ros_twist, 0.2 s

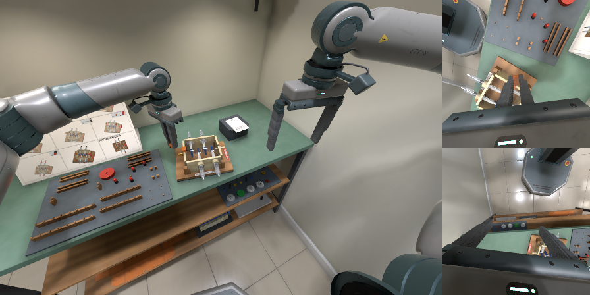R 431 -296 273, 0 0 -100, 0 100 0, 128. L 658 55 137, -1 0 -100, 77 64 0, 15. Base. Head -13 43. Camera 136 -20 579, 71 -17 -69, -23 -97 0

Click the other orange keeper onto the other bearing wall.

right_twist: {linear: {x: 0.000, y: -0.002, z: 0.000}, angular: {x: 0.00, y: 0.00, z: 0.00}}
right_gripper: {position: 0.128}
left_twist: {linear: {x: 0.009, y: -0.249, z: 0.026}, angular: {x: 0.00, y: -0.03, z: 1.17}}
left_gripper: {position: 0.000}
cmd_vel: {linear: {x: 0.000, y: 0.000}, angular: {z: 0.00}}
head: {pan: 0.00, tilt: 0.00}
